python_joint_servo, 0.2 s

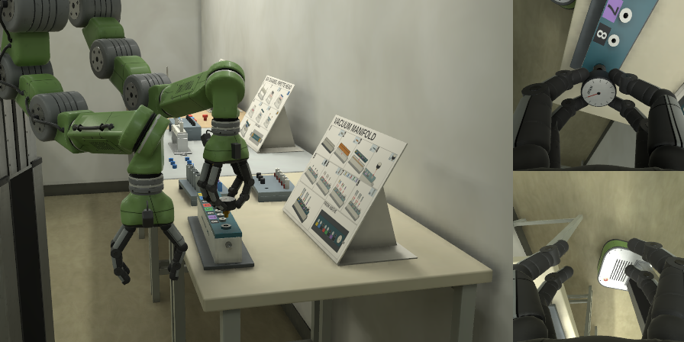R joints 43 -27 80 45 138 121 -100, 367 -463 934, 0 0 -100, -96 -27 0, 68, tips 18 -42 146, 18 42 146, -18 42 146, -18 -42 147. L joints -46 39 13 54 129 135 33, 476 -205 991, 0 1 -100, 79 61 0, 21, tips 18 19 146, 18 -19 146, -18 -18 146, -18 18 146. Torso joints 816. Base. Camera 634 -1548 1384, -7 97 -23, 100 7 0
right.servo_j([0.742, -0.472, 1.401, 0.782, 2.413, 2.113, -1.740])
right.gripper.move(0.068)
right.move_thumb(0.018, -0.042, 0.146)
right.move_index(0.018, 0.042, 0.146)
right.move_middle(-0.018, 0.042, 0.146)
right.move_ring(-0.018, -0.042, 0.147)
left.servo_j([-0.795, 0.678, 0.229, 0.938, 2.260, 2.353, 0.578])
left.gripper.move(0.021)
left.move_thumb(0.018, 0.019, 0.146)
left.move_index(0.018, -0.019, 0.146)
left.move_middle(-0.018, -0.018, 0.146)
left.move_ring(-0.018, 0.018, 0.146)
torso.move(0.816)
base.move(0.000, 0.000, 0.000)

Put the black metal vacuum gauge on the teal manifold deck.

left.servo_j([-0.792, 0.674, 0.220, 0.945, 2.279, 2.329, 0.593])
left.gripper.move(0.006)
left.move_thumb(0.018, 0.012, 0.143)
left.move_index(0.018, -0.008, 0.142)
left.move_middle(-0.018, -0.008, 0.142)
left.move_ring(-0.018, 0.008, 0.142)
